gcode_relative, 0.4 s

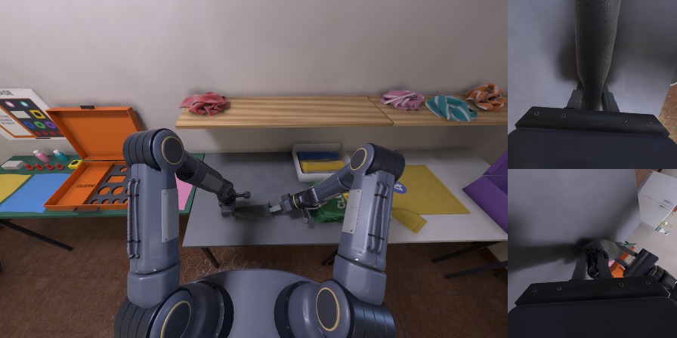R 450 -82 38, 2 81 -59, -60 48 64, 18. L 449 98 24, 7 -11 -99, -100 2 -8, 32. Base. Head 0 48. Camera 52 0 774, 67 0 -74, 0 -100 0

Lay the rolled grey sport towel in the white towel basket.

T1 G91 G1 X1.5 Y-25.5 Z7.8 A0.1 B0.1 C0.0 S36.2
T2 G91 G1 X-0.3 Y-0.4 Z0.6 A-0.1 B0.1 C0.0 S31.0
